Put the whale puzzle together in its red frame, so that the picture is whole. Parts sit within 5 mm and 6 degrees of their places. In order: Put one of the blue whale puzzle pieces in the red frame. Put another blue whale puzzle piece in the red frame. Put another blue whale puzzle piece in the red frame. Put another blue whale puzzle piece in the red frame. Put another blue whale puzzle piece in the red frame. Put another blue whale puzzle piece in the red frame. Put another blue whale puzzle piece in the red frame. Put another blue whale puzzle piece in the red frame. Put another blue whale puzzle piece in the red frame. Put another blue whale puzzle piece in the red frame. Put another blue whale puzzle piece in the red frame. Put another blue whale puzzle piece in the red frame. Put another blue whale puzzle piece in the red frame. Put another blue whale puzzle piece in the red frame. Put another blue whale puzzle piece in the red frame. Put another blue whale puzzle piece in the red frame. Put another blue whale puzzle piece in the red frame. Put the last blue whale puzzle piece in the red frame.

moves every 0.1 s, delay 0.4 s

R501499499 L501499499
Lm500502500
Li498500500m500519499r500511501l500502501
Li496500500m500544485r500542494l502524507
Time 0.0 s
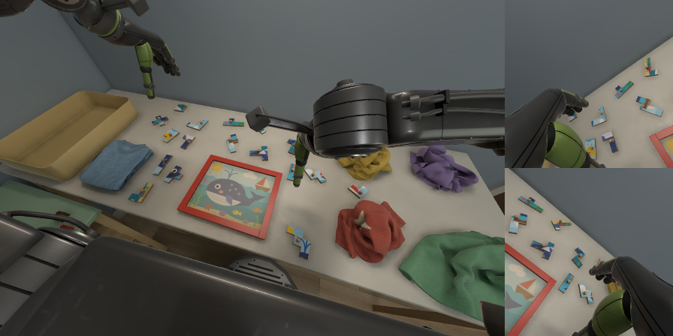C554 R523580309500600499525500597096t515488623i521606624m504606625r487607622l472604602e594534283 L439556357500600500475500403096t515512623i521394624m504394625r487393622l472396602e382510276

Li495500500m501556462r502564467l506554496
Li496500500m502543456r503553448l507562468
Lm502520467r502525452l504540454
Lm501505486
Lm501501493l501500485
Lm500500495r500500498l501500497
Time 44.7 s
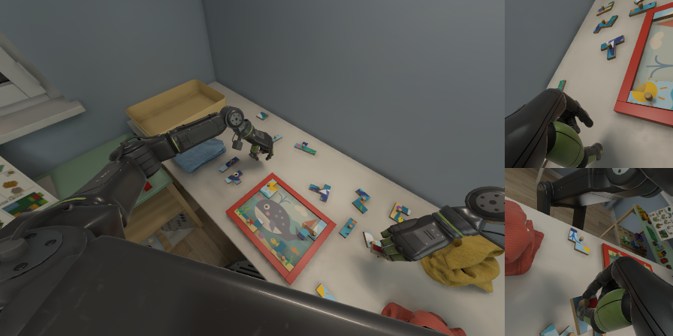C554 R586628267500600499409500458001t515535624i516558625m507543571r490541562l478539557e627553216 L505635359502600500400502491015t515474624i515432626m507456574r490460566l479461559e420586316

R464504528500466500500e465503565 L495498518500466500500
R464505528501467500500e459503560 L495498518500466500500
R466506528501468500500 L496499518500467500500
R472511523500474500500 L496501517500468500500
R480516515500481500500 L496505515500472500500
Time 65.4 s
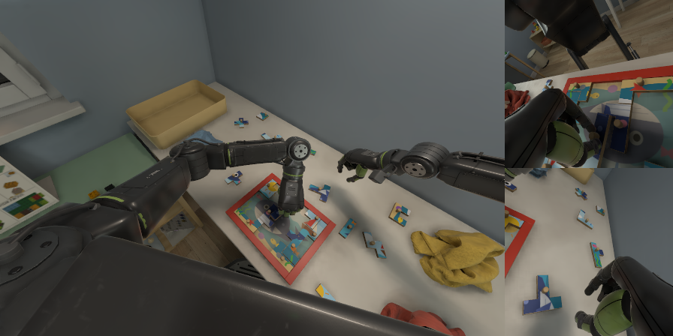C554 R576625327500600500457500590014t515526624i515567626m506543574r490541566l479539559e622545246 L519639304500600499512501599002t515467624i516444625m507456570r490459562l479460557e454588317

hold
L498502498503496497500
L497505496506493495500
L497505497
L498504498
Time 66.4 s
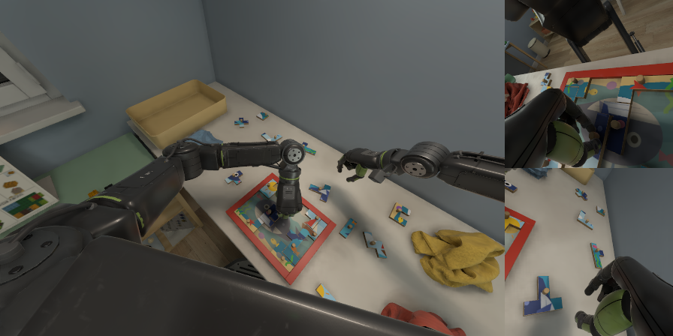C554 R575625327500600500457500590014t515526624i515567626m506543574r490541566l479539559e623545246 L519642304504600504506496600002t515467624i516444625m507456570r490459562l479460557e450588317

hold
hold
Lt500498500i500501500
L499498499t500499500i500499500
Lt500502500i500498500
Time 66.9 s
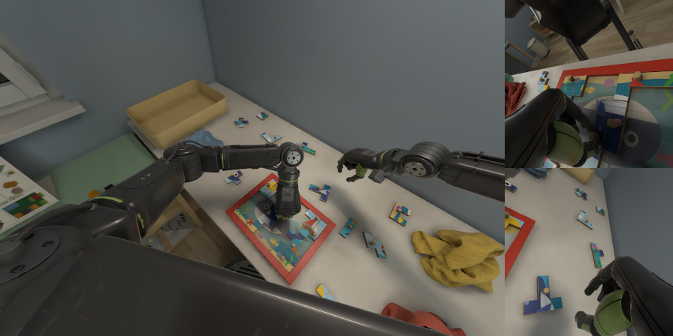C554 R575625327500600500457500590014t515526624i515567626m506543574r490541566l479539559e622545246 L518644304504600504506496600002t515467624i516444625m507456570r490459562l479460557e449590317

Lt500504500i499496500
L499499500t500509500i499490500m500500501r500500501l500500501
L499497500t500506500m500500502r500500502
L499488500t500502500
R498500499499502499500 L498479500500498499500m500500502r500500502l500500501
R490507498499508499500 L493479505500490500500
R480516498499514500500 L488485510500482500500m499500502r500501501
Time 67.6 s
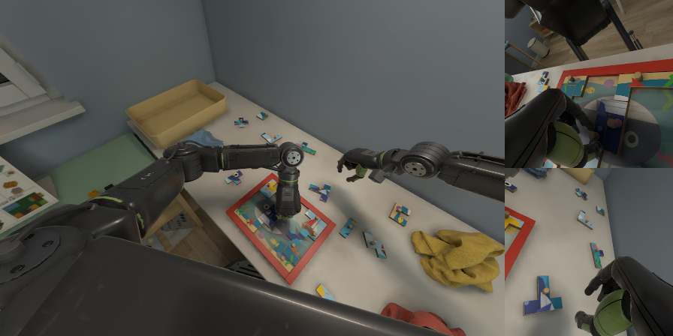C554 R575625327500600500457500590014t515526624i515567626m506543574r490541566l479539559e622545246 L518644304504600504506496600011t515473625i515437626m507456571r490459563l479460557e449590317

R472525498499521500500e493529519 L484491513500475500500r500501501l500501501e484500502
R468530498500527499500e489539524 L482496514499471500500e464500498
R474530499501522500500 L481499516499469500500
R484526500501513500500 L480499517499468500500
R494517500 L481499517500467500500l501500500
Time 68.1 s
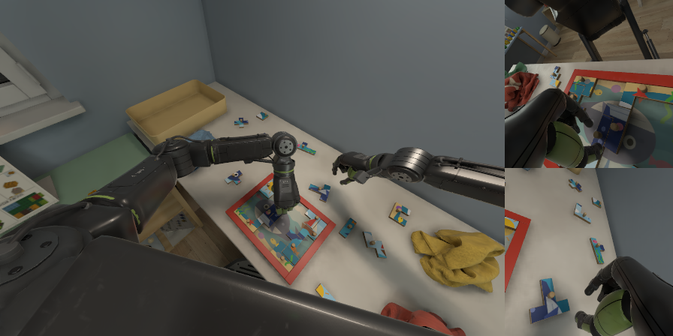C554 R570630327500600499470501595014t515526624i515567626m506543574r490541566l479539559e621547249 L515636307503600505487496599014t515473625i515433626m506456574r490459565l478460558e443587318

L481499517500467500500
L481500517499467499500
L480500517499468499500
L480499517500468500500
R500499499 L481499517500467500500e470494487
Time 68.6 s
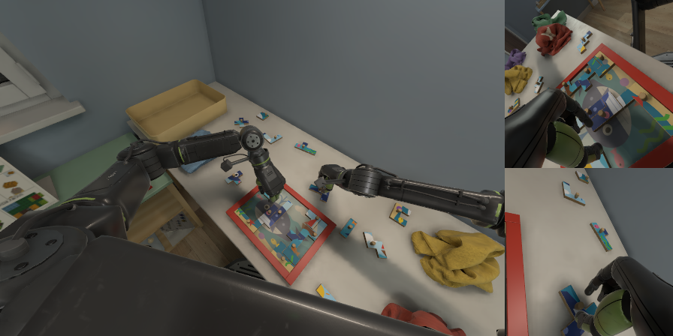C555 R561643326501600499497501600014t515526624i515567626m506543574r490541566l479539559e617562258 L506635316500600504434497575014t515473625i515433626m506456574r490460566l479461559e424588315

L481499517499467499500e472493487
L481499517499467499500
L481499517500467499500
L481499517500467499500
L481499517500467499500
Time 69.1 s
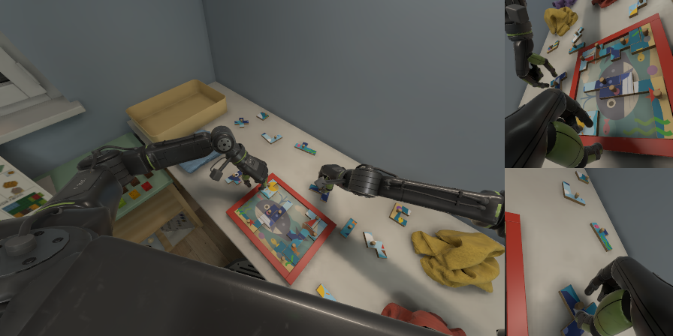C554 R561643326501600499497501600014t515526624i515567626m506543574r490541566l479539559e617562258 L496635326498600502403498524014t515473625i515433626m506456574r490460566l479461559e405587308

L481499517500467499500
L481499517500467499500
L481500516500467499500
L482502516500468499500
L483504515500470500500
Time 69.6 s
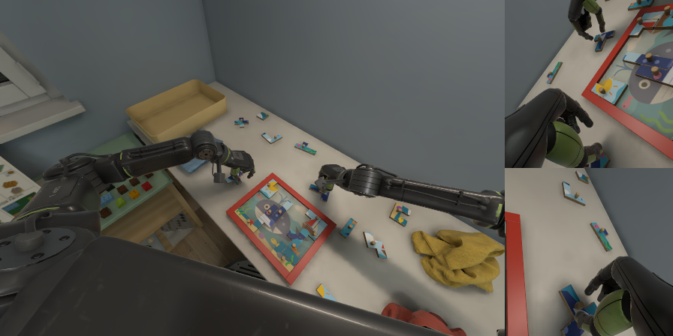C554 R561642326501600499497501600014t515526624i515567626m506543574r490541566l479539559e617562258 L486635335499600501407500463014t515473625i515433626m506456574r490460566l479461559e394585301

L488510511500479500500
L494515505500489500500
L498512501500495500500
hold
hold
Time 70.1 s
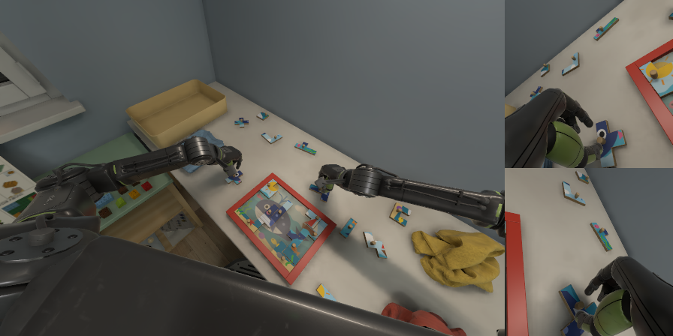C554 R561643326501600499497501600014t515526624i515567626m506543574r490541566l479539559e617562258 L476637344500600500441500419014t515473625i515433626m506456574r490460566l479461559e391588296

hold
hold
hold
R501499500
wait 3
R501503499501501500500t500504501i500494500
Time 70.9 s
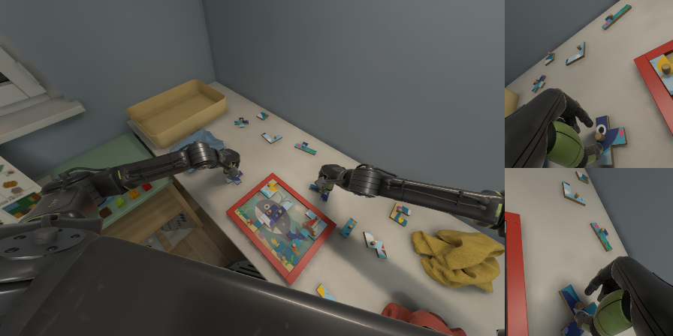C554 R561643326501600499497501600014t515526624i515567626m506543574r490541566l479539559e617562258 L475641345500600500447500415014t515473625i515433626m506456574r490460566l479461559e392590295

R502508498
R501511498t500505500i500494500
R500510499t500506500i501493500
Rt500506500i501494500
R500501500t500505500i501493500
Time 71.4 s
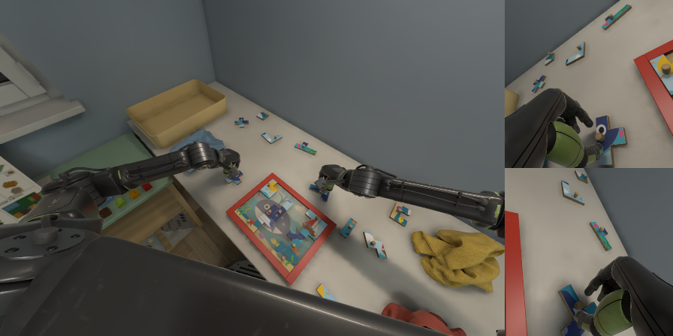C554 R562644326501600500497500600012t515528625i515565626m506543574r490541566l479539559e617562258 L475641345500600500447500415014t515473625i515433626m506456574r490460566l479461559e392590295

Ri500494500
R500497499t500504498i500496498m500500499r500500499l500500499
R500486499m500500498r500500498
R499474499m500500497l501500498e504484498
R497468497500497500500r500500498e504479498
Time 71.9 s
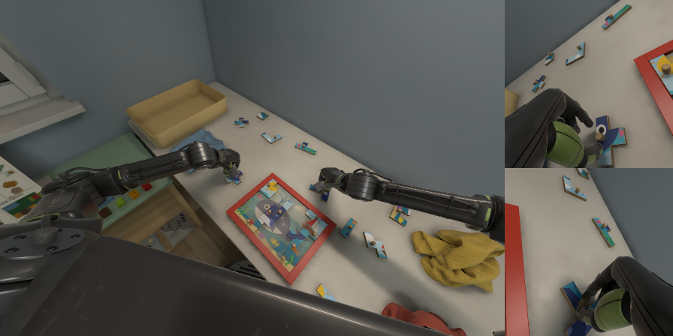C554 R562647326501600500497500600002t515534625i516557627m506543574r490541566l479539559e617565258 L475641345500600500447500415014t515473625i515433626m506456574r490460566l479461559e392590295

R496470494500492500500 L500499499
R491479490500483500500
R487489486500475500500
R484496483500470500500
R483498483500468500500e500482501 Le500500500
